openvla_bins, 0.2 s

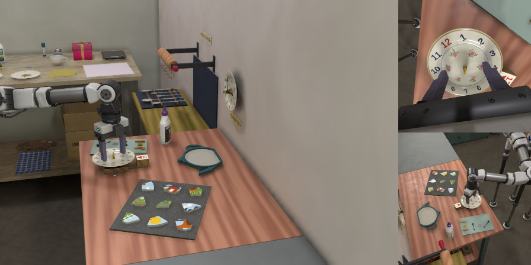R -294 72 1560, -1 92 38, 67 -28 69, 70. Base. Camera 744, 1 -92 -39

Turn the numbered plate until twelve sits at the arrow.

128 133 130 128 128 128 162 128 128 128
